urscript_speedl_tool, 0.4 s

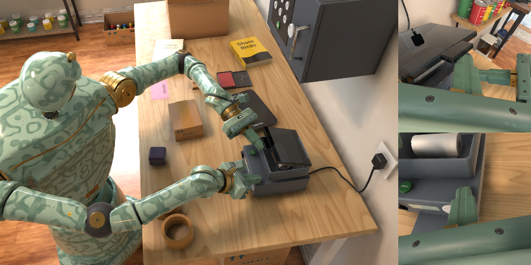R 152 879 582, 80 48 35, 42 -4 -91, 0. L 164 804 657, 60 27 -75, -77 -4 -64, 0. Camera 1749, -2 75 67, 100 3 0

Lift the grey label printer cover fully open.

speedl(in_tool([0.000, 0.000, 0.000, 0.00, 0.00, 0.00]), a=5) # right
rq_move(254) # right
speedl(in_tool([0.163, -0.098, 0.029, 0.40, -0.05, 0.28]), a=5) # left
rq_move(255) # left
